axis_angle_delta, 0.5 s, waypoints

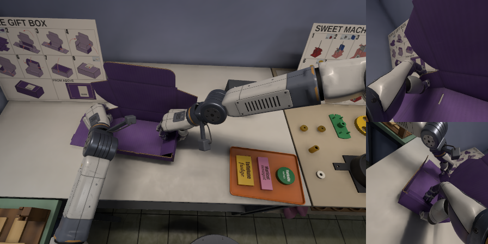R 578 53 55, 3 6 -100, 43 90 7, 29, tips 16 24 124, 23 67 125, 6 69 124, -10 41 63, -21 40 57. L 735 250 43, 45 -14 -88, -86 -33 -38, 0, tips 16 -52 121, 22 -61 124, 6 -67 124, -10 -43 56, -22 -42 51. Camera 314 118 631, 47 -18 -87, -31 -95 3

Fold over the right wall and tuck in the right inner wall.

right position: -0.2 -0.5 -1.9; rotation: -0.90 0.43 0.02 11.5; gripper: 1.6; thumb: 0.0 0.2 0.0; index: -0.1 -0.4 -0.1; middle: 0.0 -0.3 0.0; ring: 0.0 0.0 0.0; little: 0.0 0.0 0.0
left position: 0.1 -0.1 -0.7; rotation: -0.06 0.99 0.10 0.7; thumb: 0.6 -1.9 -1.0; index: -0.1 1.6 -0.6; middle: 0.0 1.5 -0.6; ring: 0.1 0.1 0.1; little: 0.1 0.1 0.1
